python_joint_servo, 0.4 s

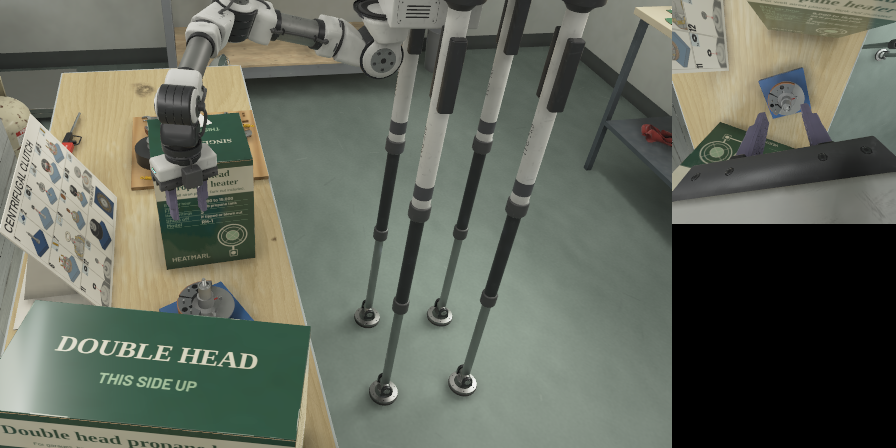R joints -5 108 -99 78 -71 85 144, 671 416 275, 1 0 -100, -89 -45 -1, 46. Torso joints 676. Base. Camera 556 1378 1035, -14 -76 -64, -99 13 6
arm.servo_j([-0.091, 1.887, -1.724, 1.359, -1.236, 1.492, 2.513])
arm.gripper.move(0.046)
torso.move(0.676)
base.move(0.000, 0.000, 0.000)

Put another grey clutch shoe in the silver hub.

arm.servo_j([0.101, 1.950, -1.564, 1.488, -1.198, 1.602, 2.545])
